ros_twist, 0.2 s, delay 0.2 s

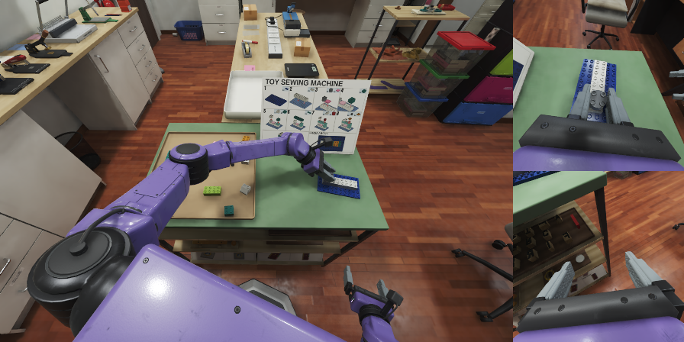R 336 -260 719, 82 0 -57, 0 -100 0, 94. L 613 -67 838, 14 -79 -60, -99 -17 0, 30. Base. Head 23 54. Camera 118 28 1432, 54 23 -81, 39 -92 0

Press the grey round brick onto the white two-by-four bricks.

right_twist: {linear: {x: 0.000, y: 0.000, z: 0.000}, angular: {x: 0.00, y: 0.00, z: 0.00}}
right_gripper: {position: 0.094}
left_twist: {linear: {x: 0.003, y: 0.000, z: -0.013}, angular: {x: 0.00, y: 0.00, z: 0.00}}
left_gripper: {position: 0.020}
cmd_vel: {linear: {x: 0.000, y: 0.000}, angular: {z: 0.00}}
head: {pan: 0.00, tilt: 0.00}
